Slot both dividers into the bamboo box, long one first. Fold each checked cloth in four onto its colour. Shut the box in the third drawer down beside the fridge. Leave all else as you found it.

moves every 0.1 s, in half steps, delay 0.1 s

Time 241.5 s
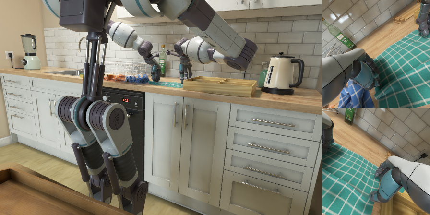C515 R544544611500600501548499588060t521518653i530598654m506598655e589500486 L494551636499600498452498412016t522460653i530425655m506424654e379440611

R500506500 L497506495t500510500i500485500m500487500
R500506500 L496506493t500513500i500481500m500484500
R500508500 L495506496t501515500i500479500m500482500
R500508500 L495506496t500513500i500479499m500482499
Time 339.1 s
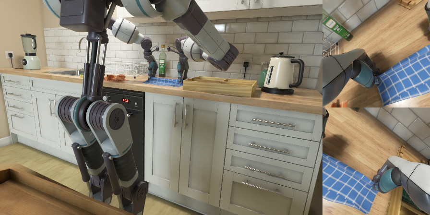C515 R538546621484594471545533583000t521547655i532562655m505560655e576503506 L486547647484594471455467417000t522455653i535439655m506441653e381436611

R511502508 L502502513498500501500
hold
hold
hold
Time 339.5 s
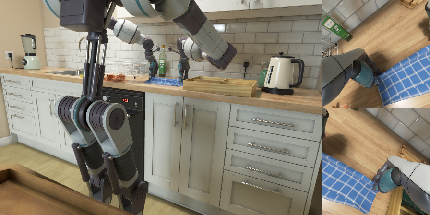C515 R539546622483594470545534583000t521547655i532562655m505560655e575502509 L487547649484594470455466418000t522455653i535439655m506441653e384437611

R505502502m501491495 L499502507m501507496
R507502505t503521492i498493497m501500498 L500500509t501483494i495508496m500498499
R508500507t501496498i499513501m500516501 L503500510t500504499i496489500m499483501
R508500507t501482499i499521500m500527500 L503500510t499518501i498473501m499470503
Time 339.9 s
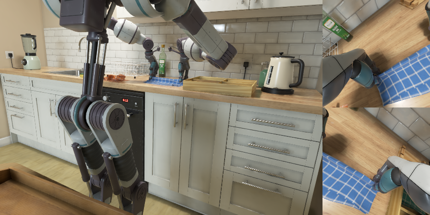C515 R539546623483594470545534583000t521548653i531566656m506565654e575501509 L487547650484594470455466417000t522453652i532435655m506436653e384437612

R508500507t500476500i498524500m500524501 L503500510t500523501i498475500m500475501
R504500507t500480500i499517499m500515499 L504498507i498482499m500485500
R502500508t500492499i499510499m500506499 L504498507t500507500i499493499m500494499
R504500507t500498500 L504498507t500501500
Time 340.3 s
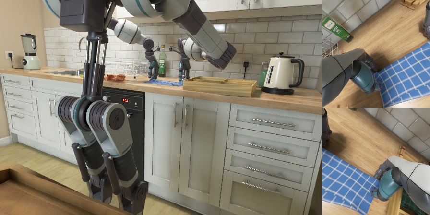C515 R540546625484594470545534583044t521525653i530589654m506590654e574501510 L487547652484594470455466418045t522475653i530410654m505410655e385438612

R504498507i500502500m500501500 L505498506m500499500
R504498507 L505500506
R504500507 L504500507
R505500506 L502500508
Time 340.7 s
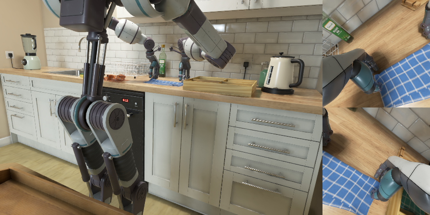C515 R541545626484594470545534583046t521525653i530591654m506590654e574500511 L488547653484594470455466418045t522475653i530409654m505409655e386438612

R505498506 L504498507
R504498507 L504498507
R504498507 L504498507
R505498509 L504498507
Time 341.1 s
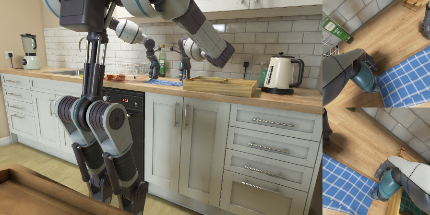C515 R542545628483594470545534583046t521525653i530591654m506590654e573500512 L489547655484594470455466418045t522475653i530409654m505409655e387438612

R505496511 L507496510
R507492514 L510492515e514494502
R509490518 L511490517
R510488520e498482514 L512486519
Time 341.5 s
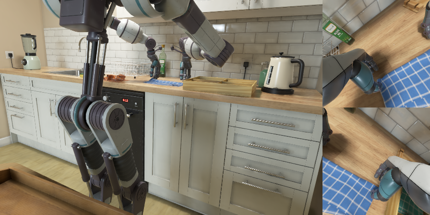C515 R543544630484594470545534583046t521525653i530591654m506590654e573499514 L491545657484594470455466418045t522475653i530409654m505409655e389438612

R511480517504500498500 L509480518504500498500
R509468513507500496500 L507468514507500496500
R504458507511500495500 L504458507511500495500
R502452504512500492500 L502452504512500494500
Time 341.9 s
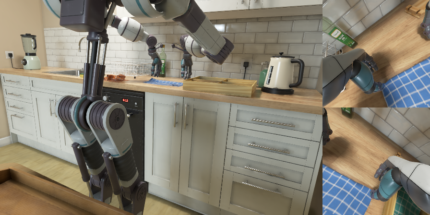C515 R545539634485595473545531584046t521525653i530591654m506590654e573495516 L493540661485595473455469417045t522475653i530409654m505409655e390436612

R501466502 L501468502
R498490501502500499500 L500490500
hold
hold
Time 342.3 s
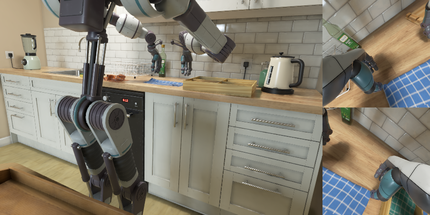C515 R546533634488597477546526585046t521525653i530591654m506590654e574494515 L493535661487597477454474415045t522475653i530409654m505409655e387433612

hold
L499498498
R498498496 L498498496
R499498498 L499498498
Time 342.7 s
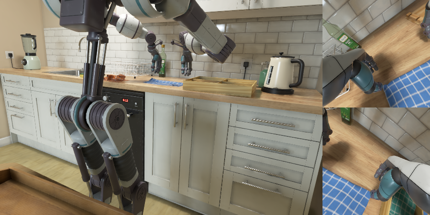C515 R546533634488597477546526585046t521525653i530591654m506590654e575494515 L493535661487597477454474415045t522475653i530409654m505409655e387433612

L500498500
L500500500
hold
hold
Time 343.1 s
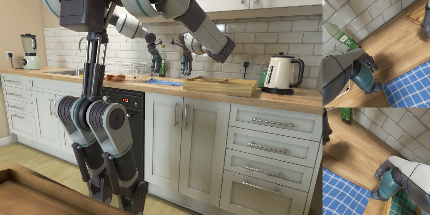C515 R546533634488597477546526585046t521525653i530591654m506590654e575494515 L493535661487597477454474415045t522475653i530409654m505409655e386433612

R496498500502504499500t500497500i500503500m500504500 L489496501502500499500e490492498
R493498499502510499500t500494500i500506500m500507500 L476492506e478488496
R486498498503518496500t500491500i500509500m500510500 L457486508504500498500e456490493
R480498497502524495500t500490500i500509500m500509500 L441480512505500497500e440490488
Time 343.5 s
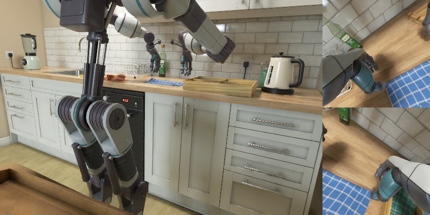C515 R545533634487597479551525583054t521521653i530595655m505596654e574494515 L489533662488597478454475415045t522475653i530409654m505409655e384432611

R476498497502528495500 L429478514504500495500e429490485
R475494499504530495500 L427476515504500495500e427490481
R476500497504530494500t500499500 L426480513505500497500e429494480
R476500497504530494500 L427478515505500497500e428494478
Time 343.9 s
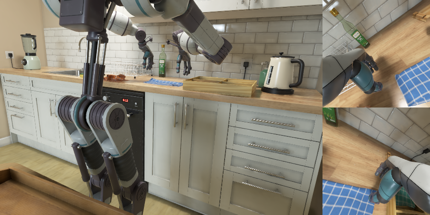C515 R539532634487598485570520568070t521513653i530603655m505603654e570496517 L472528666491598483453481414045t522475653i530409654m505409655e366429607

R477494498504530494500 L428474517505500497500e429494476
R477498498504530494500 L426478513504500498500e433498474
R475496499504530494500 L427476515505500497500e434498471
R474496498502530495500 L429478514505500497500e435500470
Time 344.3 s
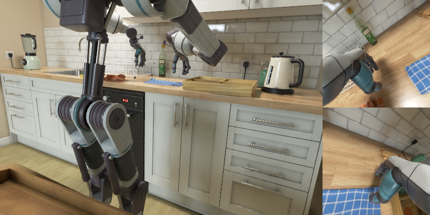C515 R535531634487599491583516553070t521513653i530603655m505603654e567498520 L459523669493599487453485413045t522475653i530409654m505409655e354429603

R476502497502530495500 L428484512504500498500e438504471
R477504498502530495500e472504524 L430482513504500498500e440504470
R475504499501530493500e475490526 L432484512505500497500e442506467
R474500502501530493500e479476529 L432482512504500495500e445504467
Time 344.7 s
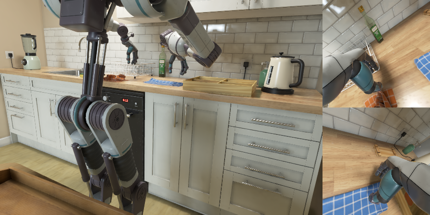C515 R530532633489599495594512533070t521513653i530603655m505603654e561500524 L443519672495599491452490413045t522475653i530409654m505409655e341429596

R472508498500530496500e481476530 L432492508503500496500
R473512500500530496500e485468532 L432492508504500498500
R476512501500530496500e494446537 L435494509
R476512501500532496500e496430540 L437494508502500499500
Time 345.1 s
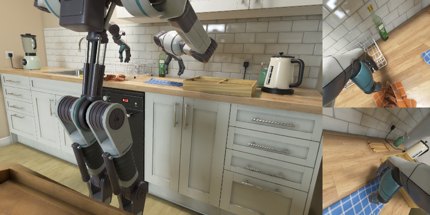C515 R524534633492600499599508511070t521513653i530603655m505603654e557495530 L429517674497600494452494412045t522475653i530409654m505409655e329431589

R476512501499532494500e490430541 L438496507504500498500
R475516499497530495500e481440541 L437498505
R473514500498530496500e474448538 L436498506502500499500
R474512502498530496500e469454536 L437498508504500498500
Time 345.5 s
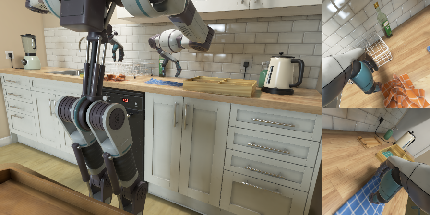C515 R518538633496600500599504484070t521513653i530603655m505603654e553478541 L413515676498600497452496412045t522475653i530409654m505409655e318434580

R474514502498530496500e464460534 L437498505
R475516499498530496500e460468532 L437498505502500499500
R476512501500530496500e458472528 L440496506504500498500
R477512503500528496500e459478525 L445496506
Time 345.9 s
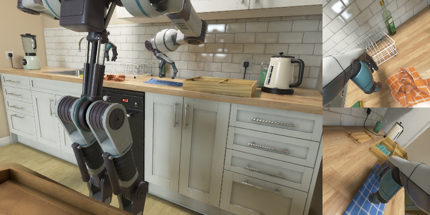C515 R512541633500600500593501462070t521513653i530603655m505603654e545471548 L400515678499600499452499412045t522475653i530409654m505409655e311437573

R482512500499520498500e467488519 L459500503502500499500
R489506501497512499500e480490513 L474500502
R496500502e490492507 L489498501
R499504498500502500500e496500502
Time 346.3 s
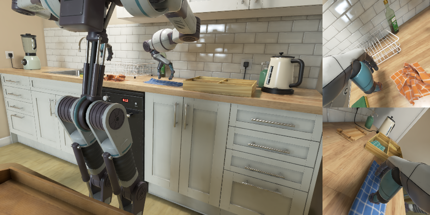C515 R510542634501600499588499452070t521513653i530603655m505603654e540469550 L394514678500600500452500412045t522475653i530409654m505409655e308438570

L501498502
hold
hold
hold
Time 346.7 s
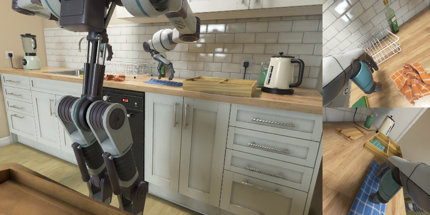C515 R510543633501600500588499452070t521513653i530603655m505603654e540469550 L394514678500600500452500412045t522475653i530409654m505409655e308438570

R499500503 L498500501
L501502502
hold
hold
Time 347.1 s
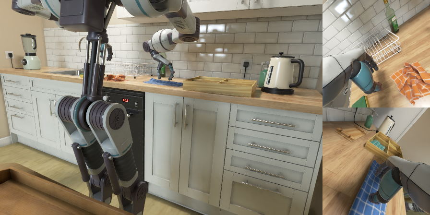C515 R509543633501600500588499452070t521513653i530603655m505603654e540469551 L394515678500600500452500412045t522475653i530409654m505409655e309438570

hold
R500504500
R500510500e499492503
R501516497e500488504
R501520497e499492503 L498500501
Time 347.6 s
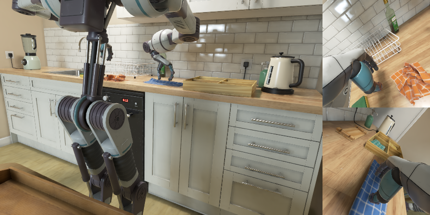C515 R509544633501600500588499452070t521513653i530603655m505603654e539469551 L394515678500600500452500412045t522475653i530409654m505409655e309438570

R503524496
R503524496
R501518497
R499512498
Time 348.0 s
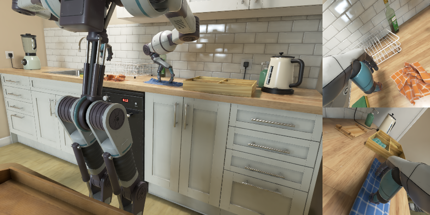C515 R510549633501600500588499452070t521513653i530603655m505603654e539469551 L393515679500600500452500412045t522475653i530409654m505409655e309438570

hold
hold
hold
R500506500
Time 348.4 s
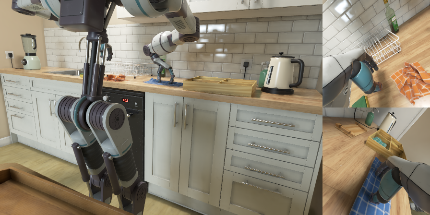C515 R510550633500600500588500452070t521513653i530603655m506603654e540469551 L393515678500600500452500412045t522475653i530409654m505409655e309438570

Rt500502500i500498500m500499500
R500508500t500505500i500495500m500495500
R500510500
Ri500495500m500495500
Rt500505500i500495500m500495500
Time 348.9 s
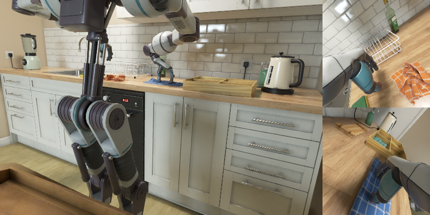C515 R510550633500600500588500452065t521514653i530599655m506600654e539469551 L393515678500600500452500412045t522475653i530409654m505409655e309438570

Ri500495500
Rt500505500i500495500m500496500
Rt500505500i500495500m500496501
Rt500506500i500495500m500496501
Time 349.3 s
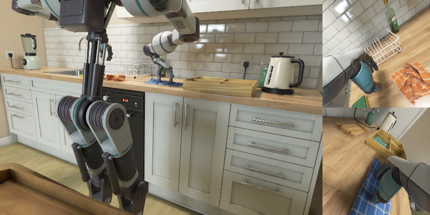C515 R510550633500600500588500452059t521515653i530594655m506595654e540469551 L393515678500600500452500412045t522475653i530409654m505409655e309438570

Ri500495500m500496500
Rt501506500i500495500m500495500
Ri500495500m500495500
Rt501506500i500495500m500496500
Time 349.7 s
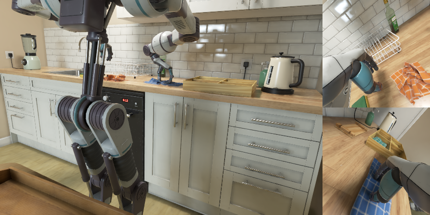C515 R510550633500600500588500452051t521517653i530587655m506590654e539469551 L393515678500600500452500412045t522475653i530409654m505409655e309438570

Rt500506500i500495500m500496500
Rt500507500i500495500m500496500
Ri500495500m500496500
Rt501507500i500495500m500496500
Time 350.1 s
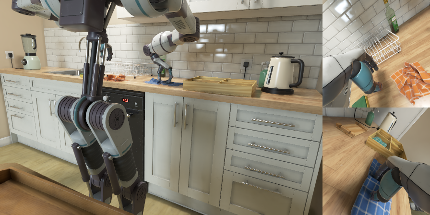C515 R509550633500600500588500452041t520521653i530581655m506584654e540469551 L393515678500600500452500412045t522475653i530409654m505409655e309438570

Rt501507500i500495500m500496501
Rt501507500i500494500m500496501
Rt501508500i500494500m500495500
Rt501507500i500494500m500495500
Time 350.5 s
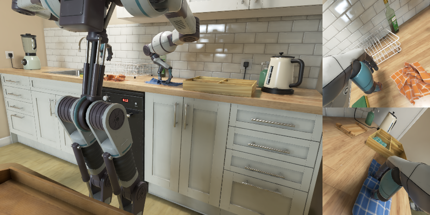C515 R510550633500600500588500452032t520525653i529575655m506580655e540469550 L393515678500600500452500412045t522475653i530409654m505409655e309438570

Rt501508500i500494500m500495500
Rt501502500i500493500m500495500
Ri500493499m500495500
Ri500492499m500495500
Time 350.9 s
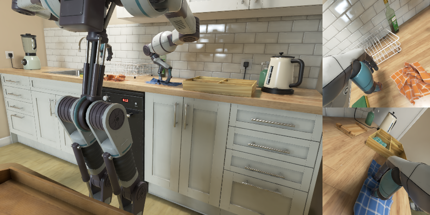C515 R509549633500600500588500452022t520529654i530569656m506574655e540469551 L393515678500600500452500412045t522475653i530409654m505409655e309438570

Ri500493499m500495500
Rm500495500
Rm500495500
Rm500495500
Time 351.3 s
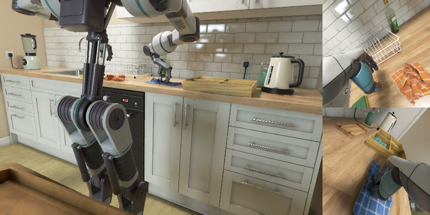C515 R510549633500600500588500452017t520528654i530562655m506568655e540469551 L393515678500600500452500412045t522475653i530409654m505409655e309438570

Rm500495500
Rt501511499i500497499m500499499
Rt502522495i500490496m501496497
Rt503532492i499484493m501493496
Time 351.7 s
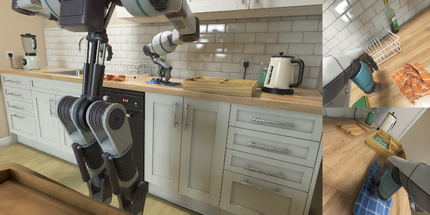C515 R510549633500600500588500452013t520528654i530560654m506563654e539469551 L393515678500600500452500412045t522475653i530409654m505409655e309438570

Rt503529491i499484493m501492497
hold
Rt503526491m500494497
Rt504527491m500493497
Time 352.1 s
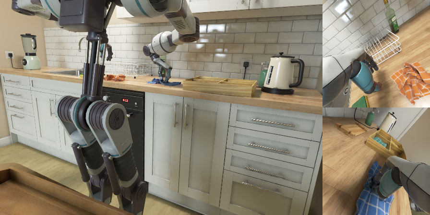C515 R510550633500600500588500452000t521539652i528557653m507559652e539469551 L393515678500600500452500412045t522475653i530409654m505409655e309438570

Rt504528491
hold
Rm501493497
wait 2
Rt504528490
hold
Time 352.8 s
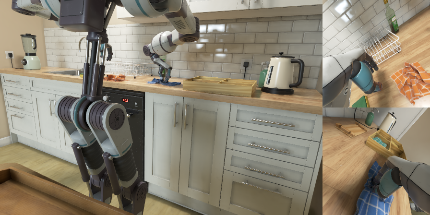C515 R510550633500600500588500452000t521539653i528558653m507558653e539469551 L393515678500600500452500412045t522475653i530409654m505409655e309438570

hold
R500508500
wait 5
R500506500
R500504500
R500502500
R500492500
R500484500
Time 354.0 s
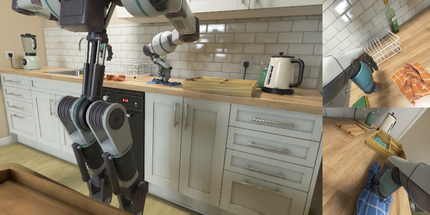C515 R510549633501600500588499452000t521539653i528558653m507558653e539469551 L393515678500600500452500412045t522475653i530409654m505409655e309438570

R500478500
R500476500e505482502
R500476500e504474503
R500474500e504470503
